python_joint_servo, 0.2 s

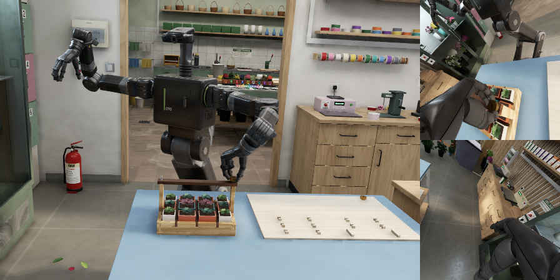R joints 82 84 -28 110 -88 107 -157, 327 -437 446, 0 0 -100, 100 0 0, 96, tips 15 -12 123, 21 106 124, 4 106 125, -13 107 122, -28 104 102. L joints 90 62 -94 49 127 -103 -114, 436 484 182, 0 -2 -100, 25 97 -2, 20, tips 16 -29 124, 24 -65 125, 5 -63 125, -10 -43 56, -22 -42 51. Torso joints 363. Base. Camera 1631 989 657, -86 -44 -26, -46 88 5
right.servo_j([1.423, 1.472, -0.486, 1.913, -1.543, 1.865, -2.736])
right.gripper.move(0.096)
right.move_thumb(0.015, -0.012, 0.123)
right.move_index(0.021, 0.106, 0.124)
right.move_middle(0.004, 0.106, 0.125)
right.move_ring(-0.013, 0.107, 0.122)
right.move_little(-0.028, 0.104, 0.102)
left.servo_j([1.574, 1.073, -1.643, 0.861, 2.222, -1.805, -1.987])
left.gripper.move(0.020)
left.move_thumb(0.016, -0.029, 0.124)
left.move_index(0.024, -0.065, 0.125)
left.move_middle(0.005, -0.063, 0.125)
left.move_ring(-0.010, -0.043, 0.056)
left.move_little(-0.022, -0.042, 0.051)
torso.move(0.363)
base.move(0.000, 0.000, 0.000)

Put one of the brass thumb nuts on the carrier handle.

right.servo_j([1.422, 1.474, -0.486, 1.912, -1.542, 1.863, -2.737])
left.servo_j([1.575, 1.073, -1.646, 0.867, 2.216, -1.806, -1.980])
left.gripper.move(0.005)
left.move_thumb(0.016, -0.039, 0.122)
left.move_index(0.023, -0.060, 0.123)
left.move_middle(0.005, -0.059, 0.123)
left.move_ring(-0.011, -0.043, 0.055)
